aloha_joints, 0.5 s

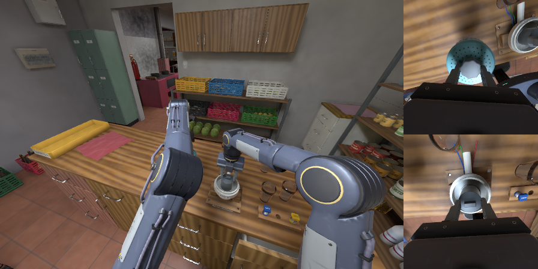R joints -28 38 -5 78 -16 73 40, 507 -55 149, 0 0 -100, -18 -98 0, 47. L joints -45 53 -77 58 33 95 133, 553 167 240, 0 -1 -100, -54 -84 1, 46. Torso joints 510. Base. Camera 62 12 665, 83 11 -54, 13 -99 0
[-0.789, 0.925, -1.345, 1.016, 0.572, 1.660, 2.317, 0.42, -0.487, 0.664, -0.092, 1.359, -0.277, 1.276, 0.693, 0.43, 0.510, 0.000, 0.000, 0.000]

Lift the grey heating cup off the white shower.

[-0.789, 0.925, -1.345, 1.015, 0.572, 1.660, 2.317, 0.33, -0.487, 0.666, -0.092, 1.358, -0.277, 1.275, 0.693, 0.00, 0.510, 0.000, 0.000, 0.000]
